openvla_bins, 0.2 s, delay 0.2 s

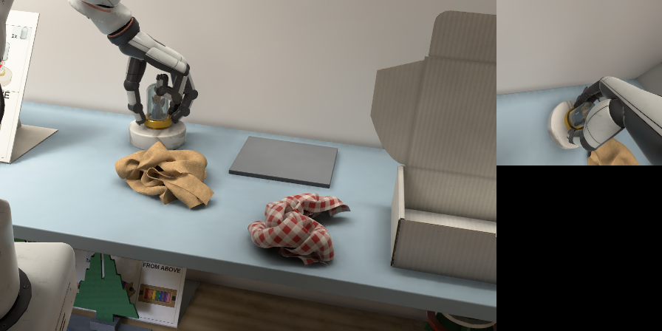R -194 -111 1350, -7 91 42, 87 -14 47, 52, tips 21 30 176, 34 103 178, 9 103 178, -15 60 80, -31 59 73. Camera 531, 6 -91 -41

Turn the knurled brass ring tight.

128 128 128 129 129 129 101 128 124 128 128 131 128 128 130 128 128 128 128 128 128 128
